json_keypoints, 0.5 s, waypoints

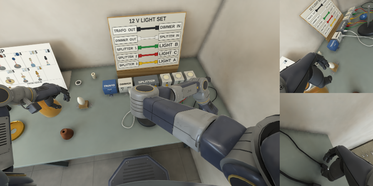R 335 -409 27, -1 0 -100, -71 -71 0, 24, tips 15 27 124, 24 67 125, 6 67 125, -10 40 66, -21 39 59. L 431 303 182, -1 0 -100, -84 54 1, 27, tips 14 -26 125, 23 -68 125, 6 -68 125, -10 -40 66, -21 -39 59. Base. Camera 103 -9 689, 54 -8 -84, -14 -99 0
{"right": {"points": [335.8, -409.0, 147.4, 350.6, -392.9, 27.4, 319.1, -424.3, 27.5], "thumb": [15.0, 27.2, 123.8], "index": [23.6, 66.7, 125.2], "middle": [6.1, 66.6, 125.1], "ring": [-9.6, 40.0, 65.8], "little": [-21.4, 38.7, 59.2]}, "left": {"points": [432.1, 303.6, 301.9, 411.4, 316.2, 182.0, 451.1, 290.6, 181.8], "thumb": [14.5, -25.9, 124.5], "index": [23.3, -68.3, 125.1], "middle": [6.0, -68.1, 125.3], "ring": [-9.9, -40.0, 66.0], "little": [-21.3, -38.8, 59.2]}, "base": [0.0, 0.0, 0.000]}

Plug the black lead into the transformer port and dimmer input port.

{"right": {"points": [337.2, -411.7, 133.4, 348.6, -399.4, 13.4, 324.6, -423.4, 13.4], "thumb": [15.0, 32.6, 123.8], "index": [23.6, 61.1, 125.2], "middle": [6.1, 59.9, 125.1], "ring": [-9.7, 39.9, 65.7], "little": [-21.2, 38.6, 59.2]}, "left": {"points": [431.9, 303.7, 301.9, 411.2, 316.4, 182.0, 451.0, 290.7, 181.7], "thumb": [14.7, -26.5, 124.5], "index": [23.3, -68.4, 125.1], "middle": [6.0, -67.3, 125.2], "ring": [-9.9, -39.9, 66.0], "little": [-21.0, -38.8, 59.2]}, "base": [0.1, 0.1, 0.000]}
